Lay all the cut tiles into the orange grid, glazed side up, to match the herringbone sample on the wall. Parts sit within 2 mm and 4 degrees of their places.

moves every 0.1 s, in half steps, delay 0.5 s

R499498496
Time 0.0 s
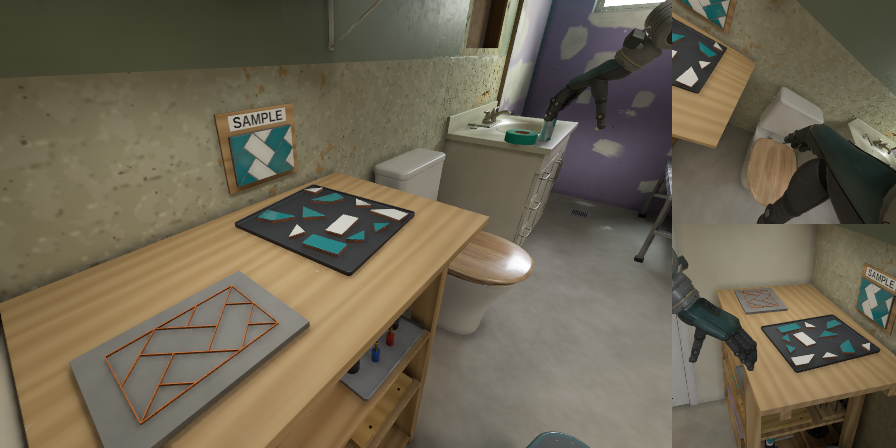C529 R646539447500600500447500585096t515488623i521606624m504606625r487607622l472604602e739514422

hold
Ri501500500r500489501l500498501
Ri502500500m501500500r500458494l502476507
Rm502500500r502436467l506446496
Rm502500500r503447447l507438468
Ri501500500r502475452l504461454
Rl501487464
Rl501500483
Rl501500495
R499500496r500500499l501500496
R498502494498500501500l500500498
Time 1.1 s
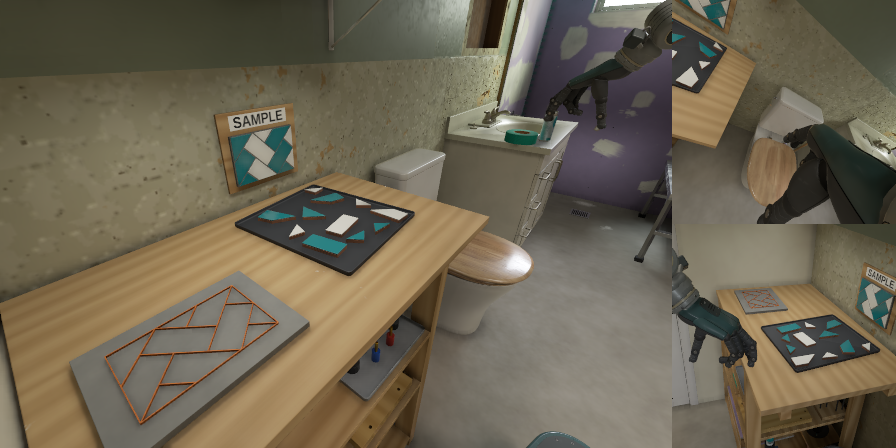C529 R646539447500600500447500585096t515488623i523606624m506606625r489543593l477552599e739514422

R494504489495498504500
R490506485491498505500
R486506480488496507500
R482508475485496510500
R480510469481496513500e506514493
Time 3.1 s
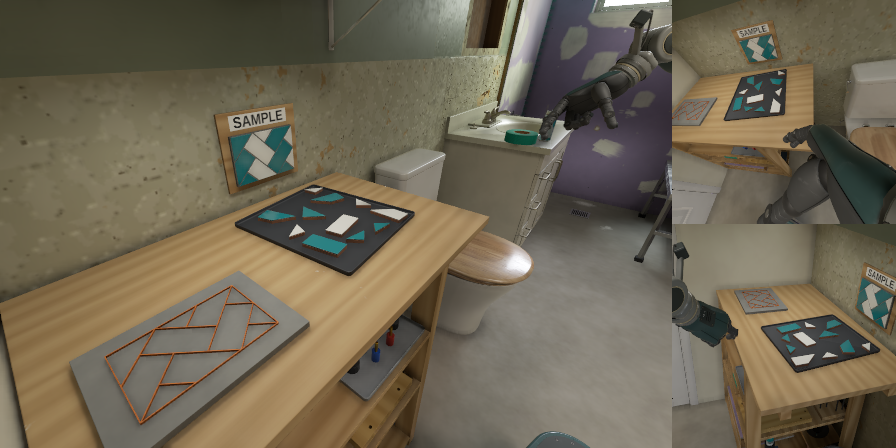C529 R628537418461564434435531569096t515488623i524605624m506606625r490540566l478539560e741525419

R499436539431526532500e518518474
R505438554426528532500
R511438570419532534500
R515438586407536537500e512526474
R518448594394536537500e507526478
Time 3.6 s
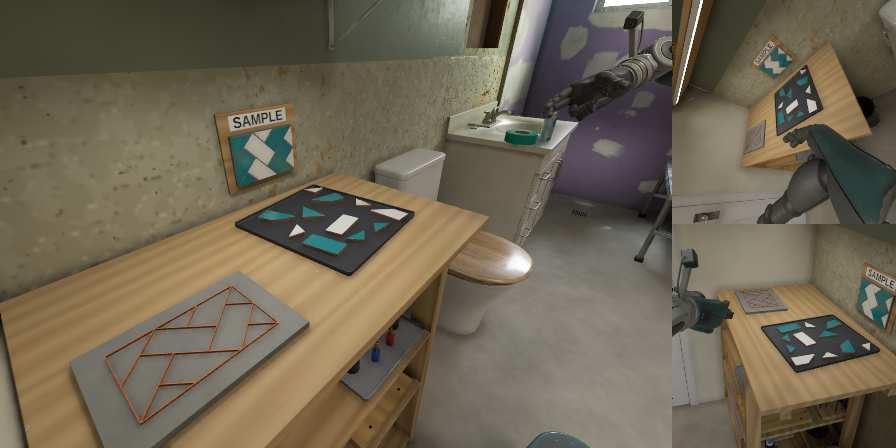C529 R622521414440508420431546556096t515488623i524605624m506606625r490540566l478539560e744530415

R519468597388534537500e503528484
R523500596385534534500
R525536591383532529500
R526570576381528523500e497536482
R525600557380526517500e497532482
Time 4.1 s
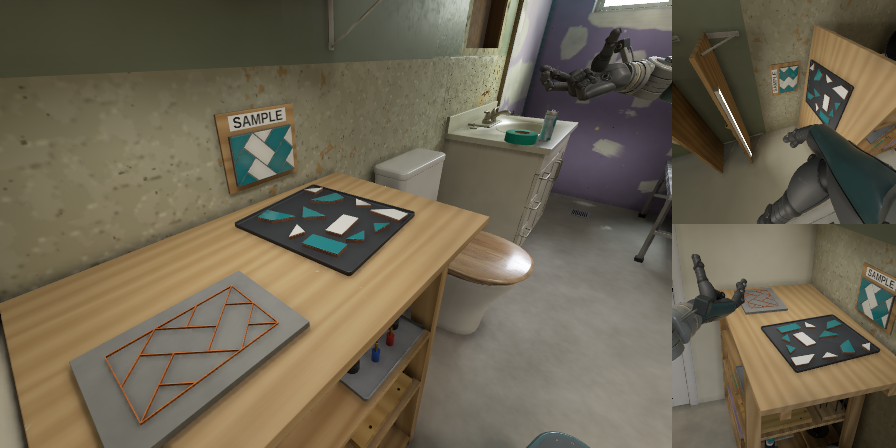C529 R624502431430442458428559538096t515488623i524605624m506606625r490540566l478539560e748535408

R523622532383524512500e499532481
R524638506383522507500e499530479
R528638483382522505500e501526478
R536628470384526509500
R545604471392534513500
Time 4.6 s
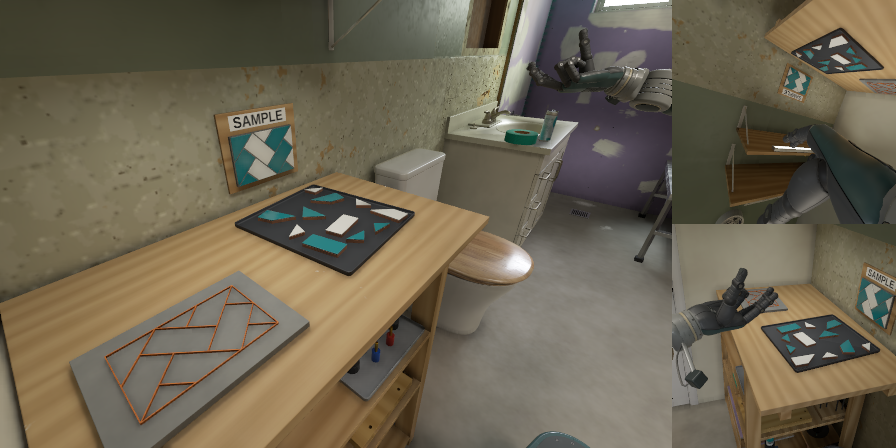C529 R631505460451430552417556497096t515488623i524605624m506606625r490540566l478539560e748543405

R549576477406542516500
R548552484420546519500e500510489
R545536488430546519500e503506490
R543526488439546519500e504504492
R540520487445546518500e501506491
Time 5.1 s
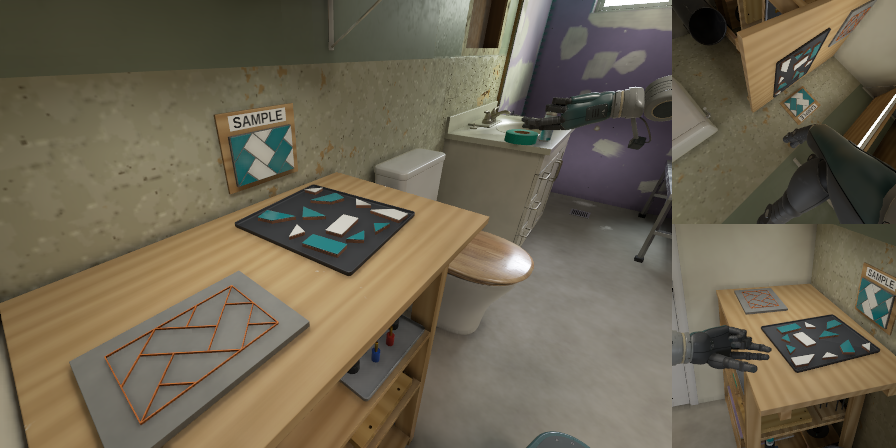C529 R639542463470512595410528468096t515488623i524605624m506606625r490540566l478539560e747551399

R537518484449546517500e503506490
R534514483452544516500e501506491
R532510482456542514500e502506493
R527508481460540513500e502506493
R525508482464536511500e502504493
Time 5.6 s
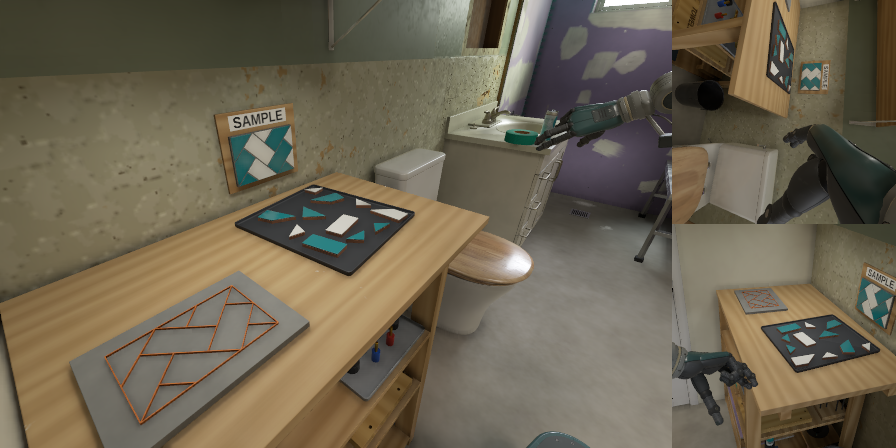C529 R653558458496572570400497497096t515488623i524605624m506606625r490540566l478539560e747553397

R522504483467534510500
R520502484471530509500
R517500487475526507500
R515502488479522506500
R511500489484520504500
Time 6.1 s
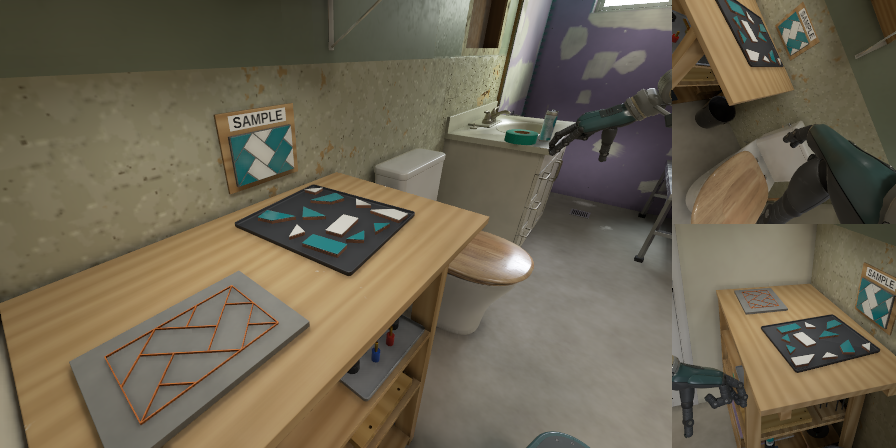C529 R662563453504594534408491538096t515488623i524605624m506606625r490540566l478539560e747555395

R508500488487516505500
R505498492491512503500
R502500495494506502500
R501500497497502499500
hold
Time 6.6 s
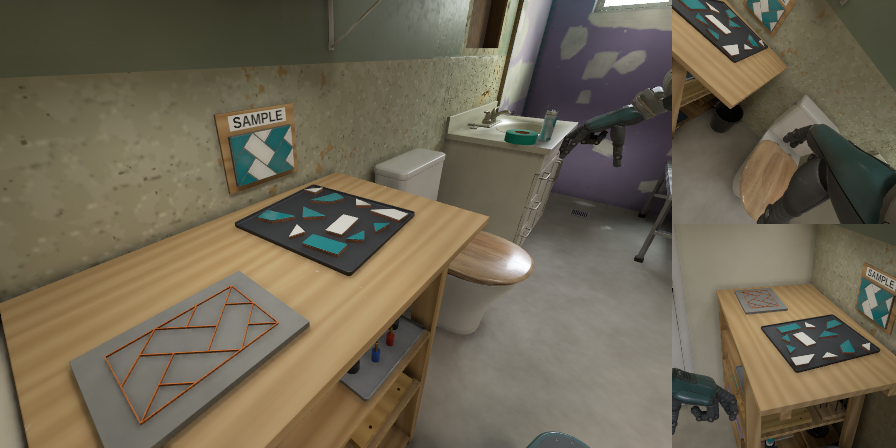C529 R667564449502600508421497562096t515488623i524605624m506606625r490540566l478539560e747556394

R499498496
hold
hold
hold
hold
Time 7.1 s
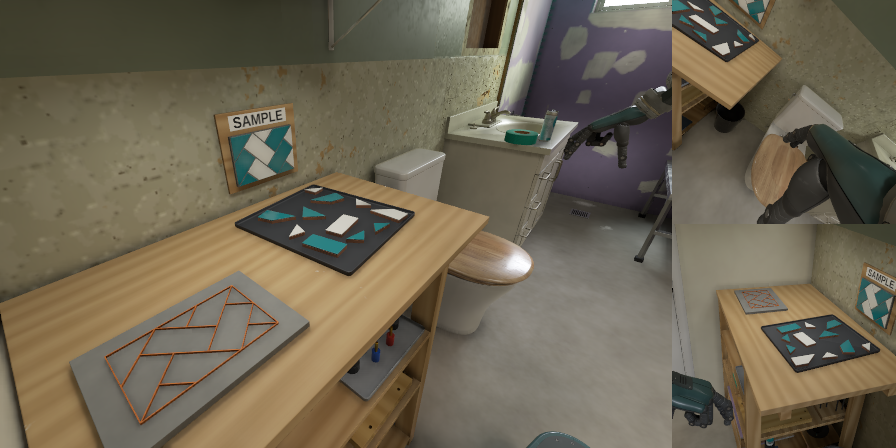C529 R669565448500600500427500569096t515488623i524605624m506606625r490540566l478539560e747557393

R499498496
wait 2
R499498496
B503504508
B508512524
B513521543
B517529557
B520533566
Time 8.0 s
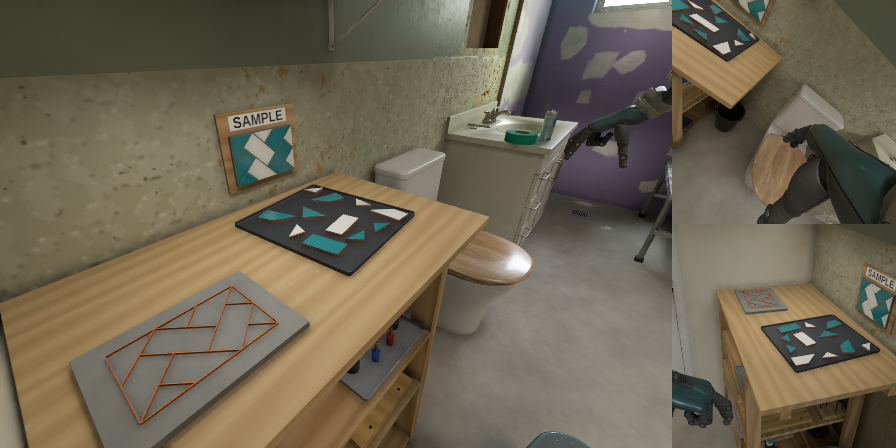C529 R669564447500600500427500569096t515488623i524605624m506606625r490540566l478539560e747556393

B521535568
B520532564
B516528555
B512520541
B506511523
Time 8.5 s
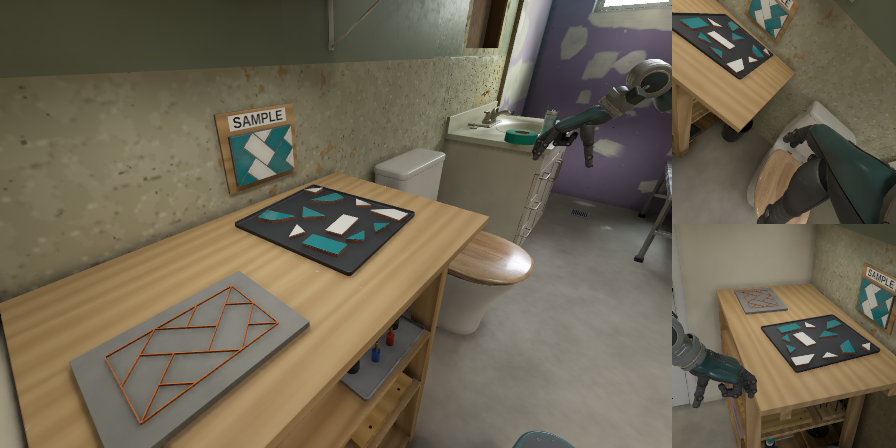C529 R642564447500600500419500559096t515488623i524605624m506606625r490540566l478539560e731556403

B504504510
B507505515
B515511533
B524519552
B530524564
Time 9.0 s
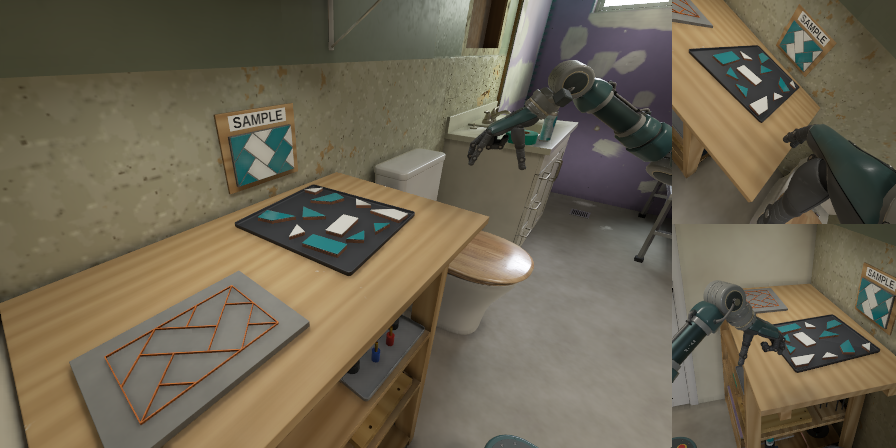C529 R600564441501600500409501542096t515488623i524605624m506606625r490540566l478539560e694556415

B532527569
B531526568
B527523560
B521517547
B513511530
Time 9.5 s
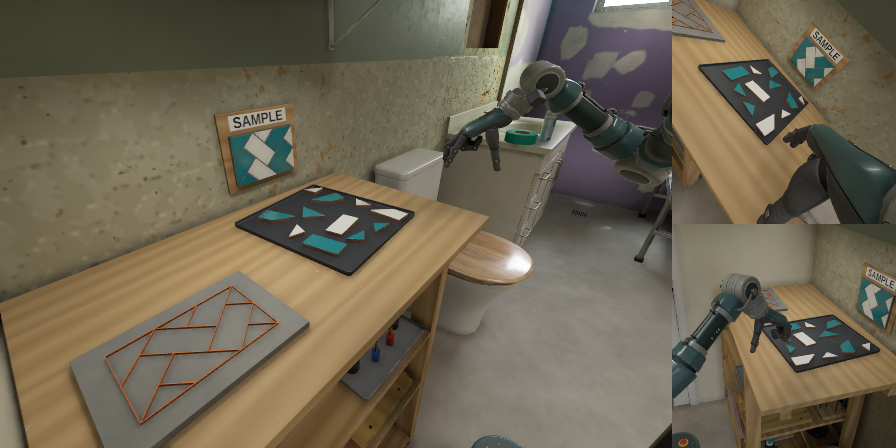C529 R579564437500600500405500532096t515488623i524605624m506606625r490540566l478539560e677556421

B506504514
B505502512
B513504524
B524508544
B533511559
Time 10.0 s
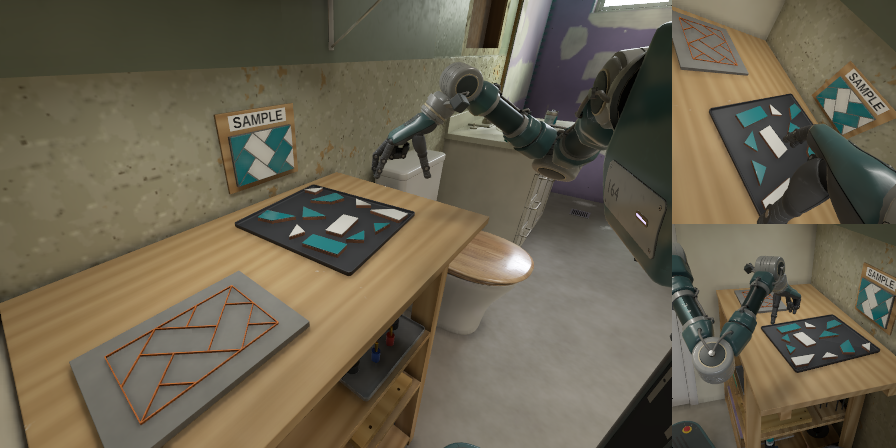C529 R536564423501600500401501511096t515488623i524605624m506606625r490540566l478539560e633556428

B537514568
B538514569
B535513564
B529511554
B521508539
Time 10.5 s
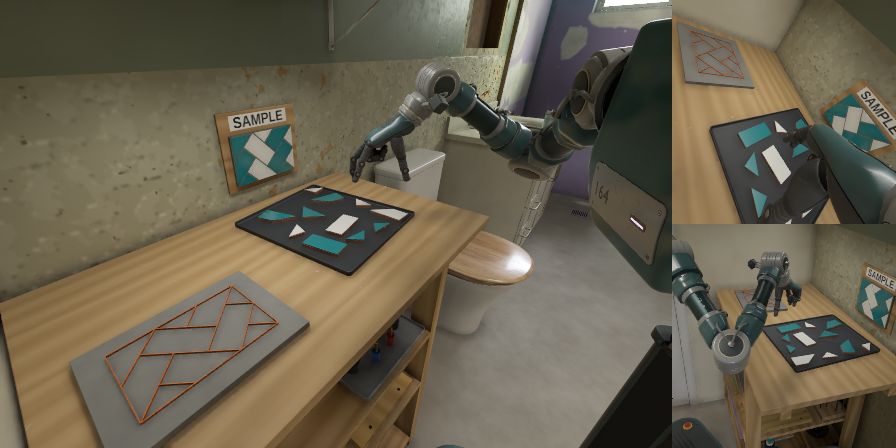C529 R520564416500600500400500501096t515488623i524605624m506606625r490540566l478539560e617556430

B511504522
hold
R506498499499502502500
hold
R498500496500500500500
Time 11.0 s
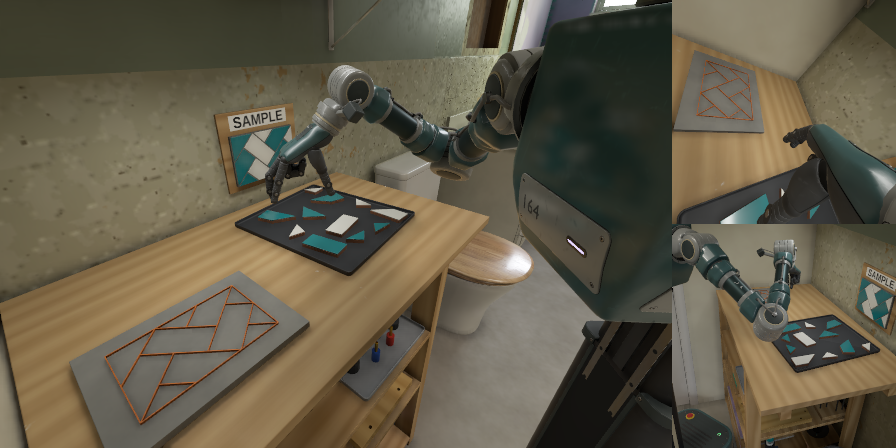C529 R479564394501600500402501478096t515488623i524605624m506606625r490540566l478539560e571556429

hold
hold
hold
hold
hold
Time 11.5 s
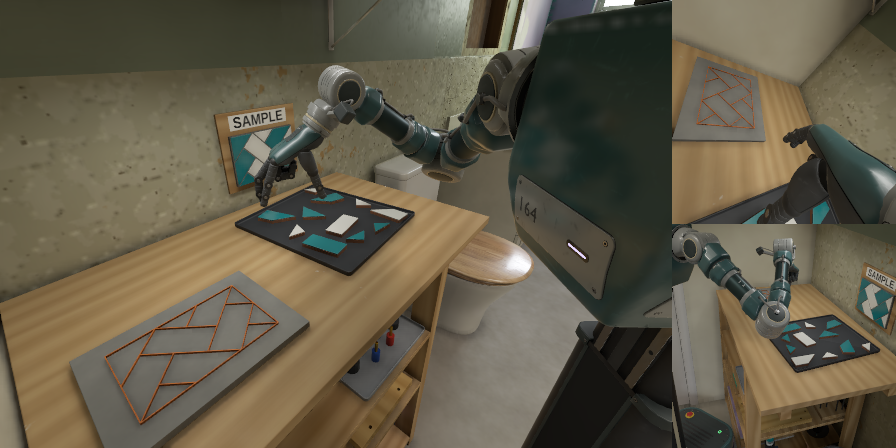C529 R477564391500600500403500477096t515488623i524605624m506606625r490540566l478539560e564557428

R502500497
Re508498493
Re513492490
R501500498e517488488
Re520486487
R501502498e521482486
Re521480486
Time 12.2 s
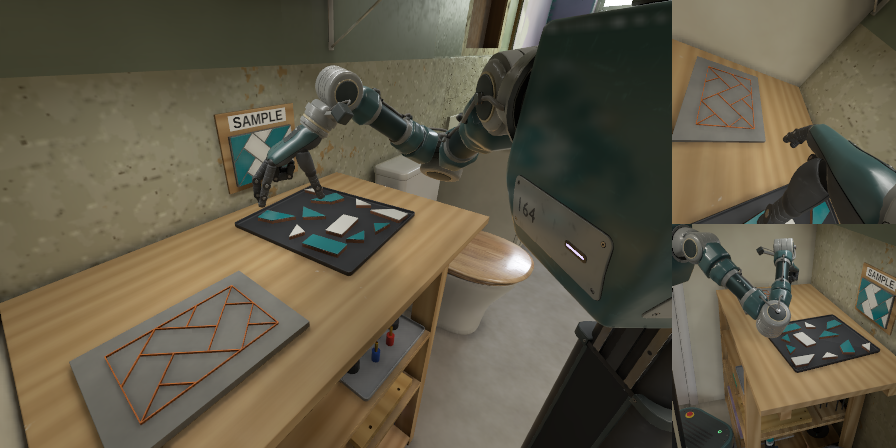C529 R476564391500600500403500477096t515488623i524605624m506606625r490540566l478539560e564556428

Re519478484
Re519476484
R502498497e519476484
Re518478486
Re514482488
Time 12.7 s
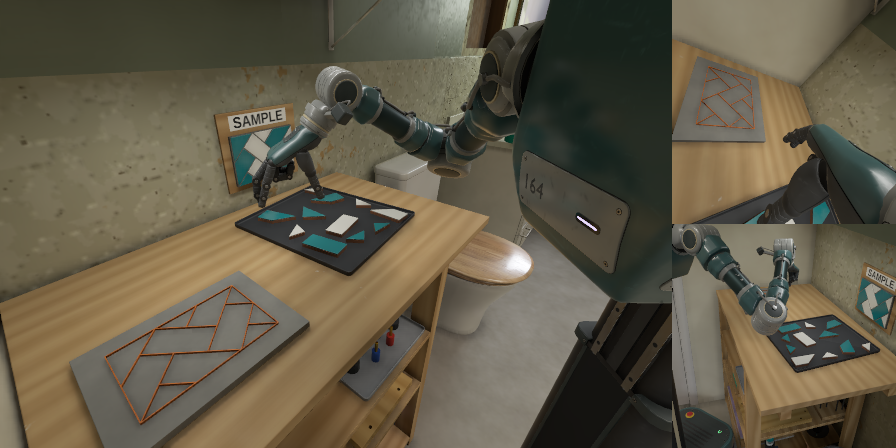C529 R476564391500600500403500477096t515488623i524605624m506606625r490540566l478539560e567553425

Re510486493
R501498498e506490495
hold
hold
hold
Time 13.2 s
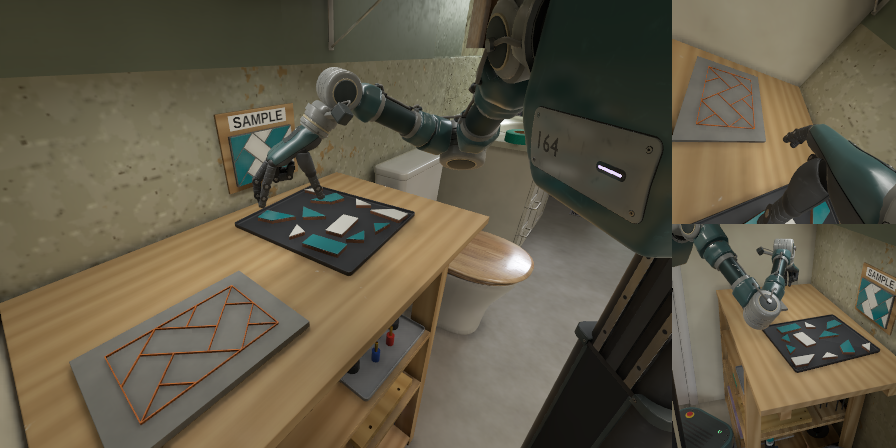C529 R476564391500600500403500476096t515488623i524605624m506606625r490540566l478539560e571547422

hold
E495500
E476501
E446503
E412506
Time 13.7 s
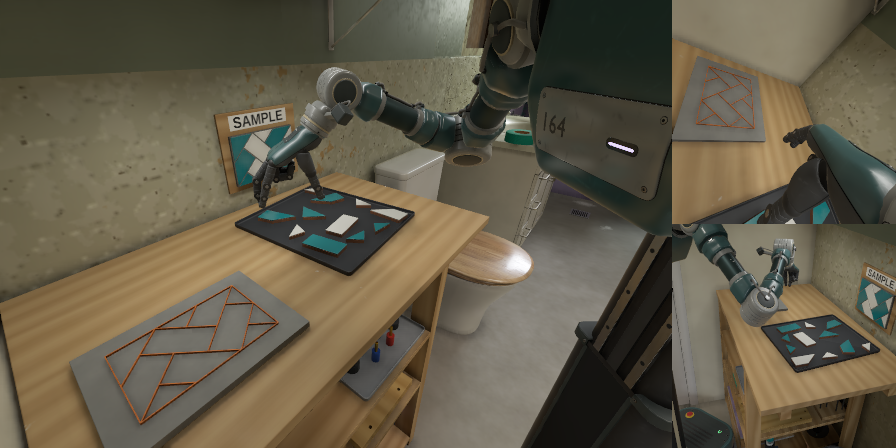C529 R476564391500600500403500477096t515488623i524605624m506606625r490540566l478539560e573545421

E382508
E360509
E348509
E346509
E357508
E378507
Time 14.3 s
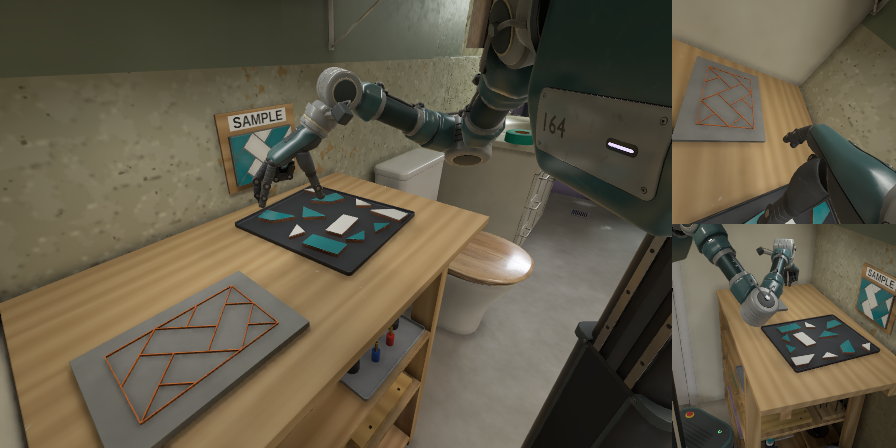C529 R476564391500600500403500477096t515488623i524605624m506606625r490540566l478539560e573544421

E409506
E445504
hold
hold
hold
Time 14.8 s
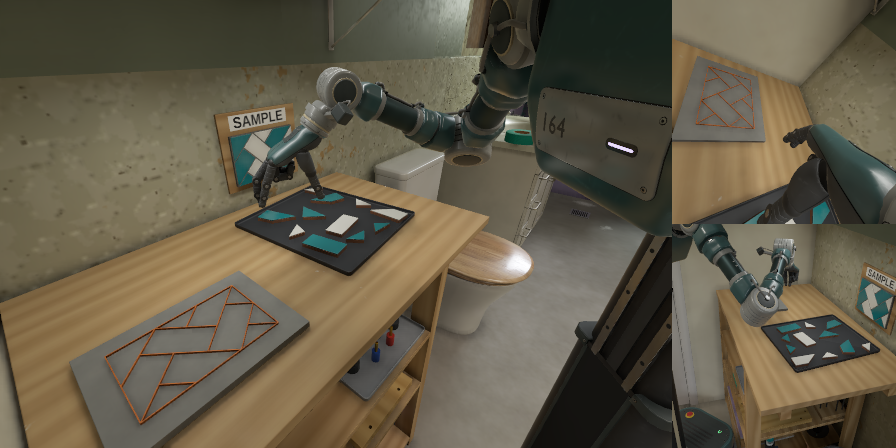C529 R476564391500600500403500477096t515488623i524605624m506606625r490540566l478539560e573544421

hold
hold
hold
R510508510500506500500t500503501i500494501m500497500
R520520525500514500500t500508501i500489501m500492500
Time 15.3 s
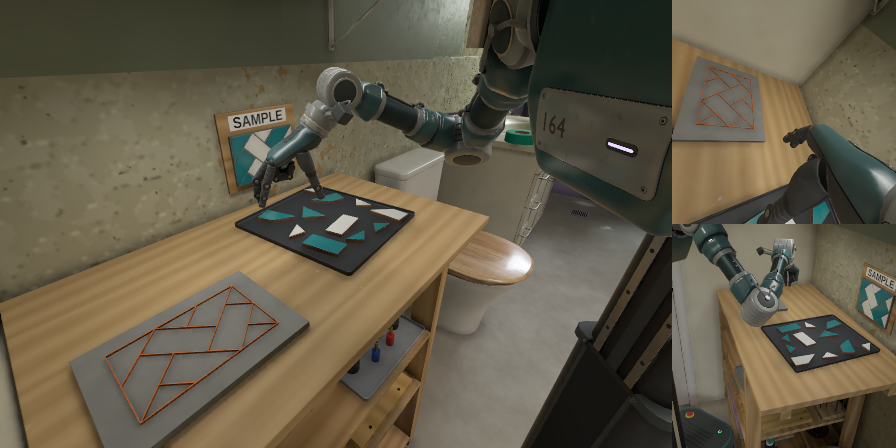C529 R476564391500600500403500477096t515488623i524605624m506606625r490540566l478539560e573544421

R531532541500524500500t500512501i500486501m500488500
R539538553500532500500t500511501i500488500m500488500
R545544561502536499500t500512500i500489500m500488500
R548546564502538499500t500512500i500496500m500488500
R547546567503538500500t500510500i500496500m500495500
R547544567503538500500t500504500i500496500m500495500
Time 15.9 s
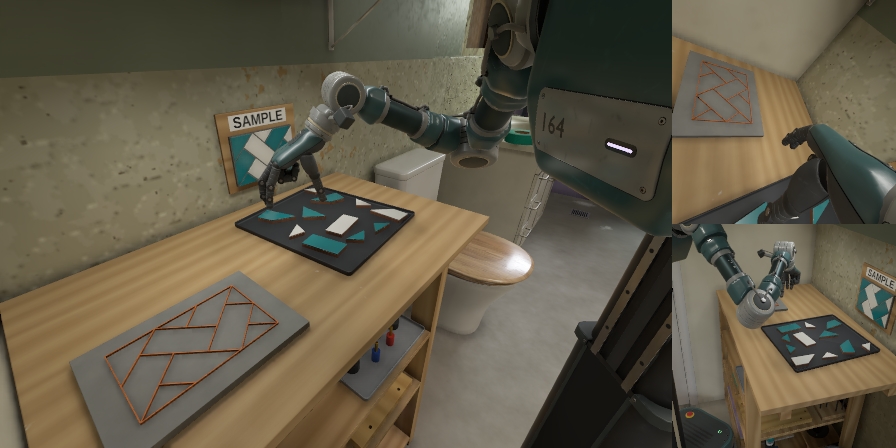C529 R478567395500600499401500483091t515493624i524597626m506601625r490540566l478539560e576545419

R547542567502538499500t500502500i500498500m500498500
R546542566502536499500t501514499i500493500m500491499r500501498l501501498
R541540559500534500500t500501500i500499500m500499500r500501500l501500500
R536540551500530500500t500512499i500493499m500493499r500501498l501500499
R526538538502522499500t499494500i500502500m500503500r500500501l500500501
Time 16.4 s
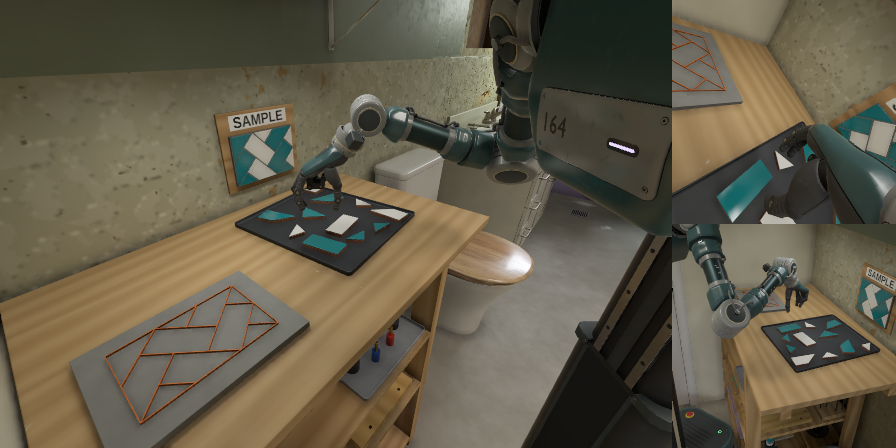C529 R490579412500600500401500516060t515510625i524585626m506585625r490540566l478539560e592550408

R518536526502514499500
R511522512502508499500
hold
hold
R498498497
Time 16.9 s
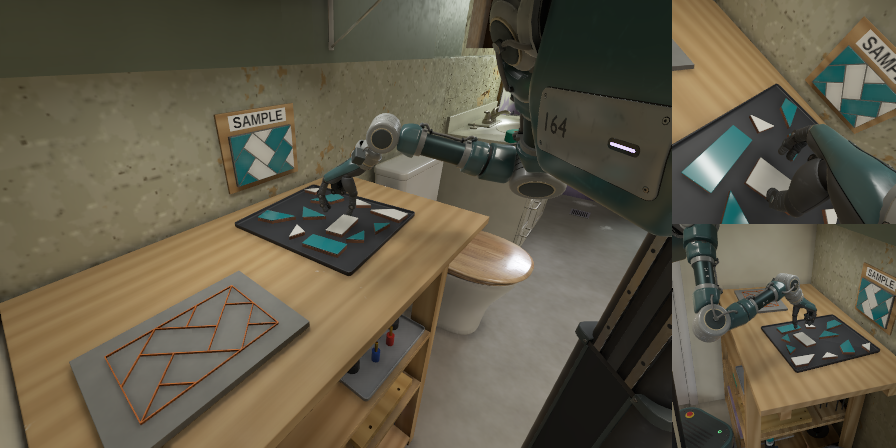C529 R500589428500600499410500545045t515519624i524578625m506579625r490541565l479539559e601554397

hold
hold
R499500498
R497498500
hold
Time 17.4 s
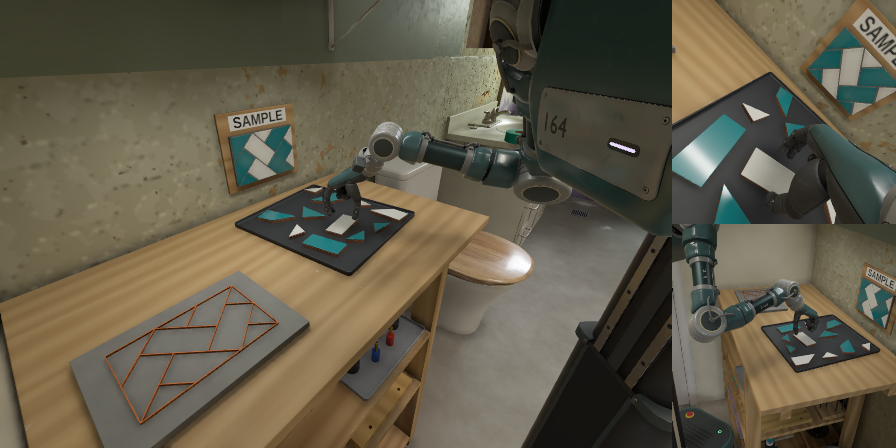C529 R502593430501600500413500549054t515512624i524582626m506582625r490540566l479539560e602555394

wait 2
R499502498
R499508498
R500510500
R500512500
R498512501
R498512501498500501500
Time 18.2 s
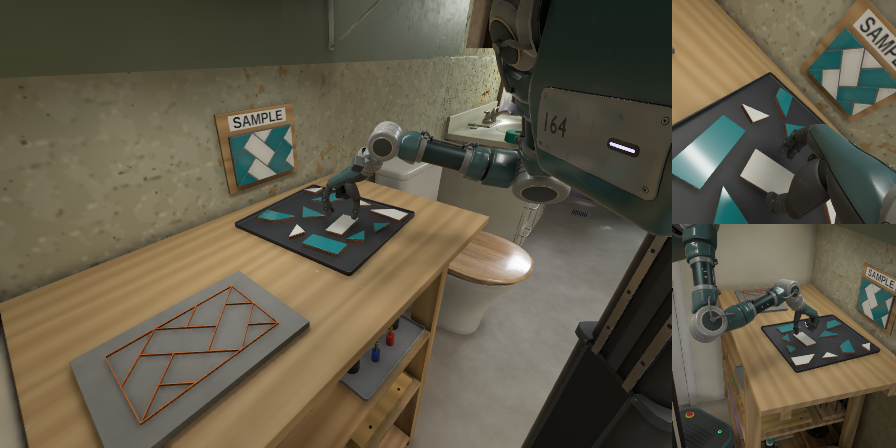C529 R502593431501600500413500549055t515512624i524582626m506582625r490540566l479539560e601555395

R498510501
R500510500
R499510498
R499512498
R499512498
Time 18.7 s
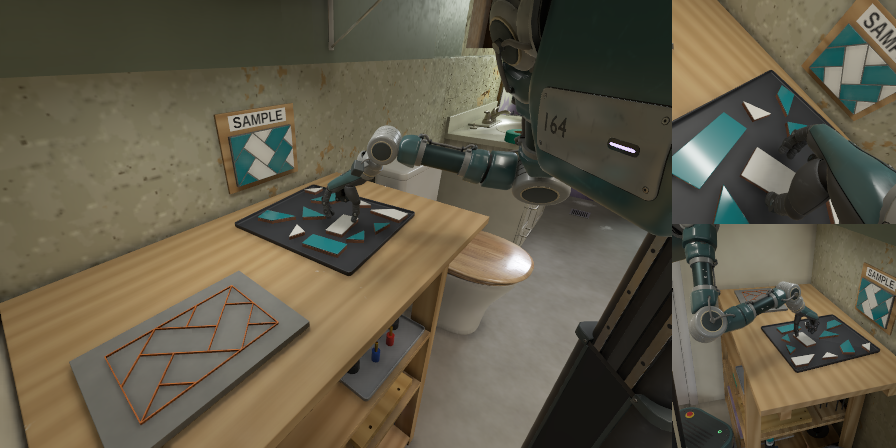C529 R501596431501600500413501549055t515512624i524582626m506582625r490540566l479539560e601556394

R500510497
R500508497
hold
R500504497
R500504497
